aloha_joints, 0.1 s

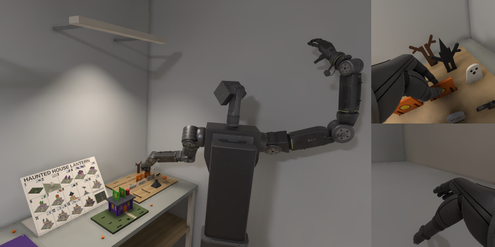R joints 38 109 59 85 128 -60 -17, 130 -361 960, 96 28 -6, -8 45 89, 81, tips 13 -10 103, 18 89 104, 3 90 105, -11 90 102, -24 88 86. L joints 51 0 90 69 -27 -40 -16, 510 572 58, 28 -7 -96, -38 -92 -5, 1, tips 13 -29 105, 13 -48 106, 5 -36 62, -8 -33 55, -18 -33 50. Torso joints 855. Base. Camera -1123 108 818, 97 11 -21, 12 -99 6
[0.897, -0.002, 1.577, 1.207, -0.464, -0.707, -0.276, 0.01, 0.013, -0.029, 0.105, 0.013, -0.048, 0.106, 0.005, -0.036, 0.062, -0.008, -0.033, 0.055, -0.018, -0.033, 0.050, 0.663, 1.903, 1.024, 1.482, 2.233, -1.049, -0.289, 1.00, 0.013, -0.010, 0.103, 0.018, 0.089, 0.104, 0.003, 0.090, 0.105, -0.011, 0.090, 0.102, -0.024, 0.088, 0.086, 0.855, 0.000, 0.000, 0.000]

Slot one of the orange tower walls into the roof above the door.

[0.893, 0.001, 1.579, 1.195, -0.461, -0.697, -0.275, 0.00, 0.013, -0.034, 0.105, 0.014, -0.042, 0.106, 0.005, -0.037, 0.062, -0.008, -0.033, 0.055, -0.018, -0.033, 0.050, 0.663, 1.902, 1.024, 1.482, 2.233, -1.049, -0.289, 1.00, 0.013, -0.010, 0.103, 0.018, 0.089, 0.104, 0.003, 0.090, 0.105, -0.011, 0.090, 0.102, -0.024, 0.088, 0.086, 0.855, 0.000, 0.000, 0.000]
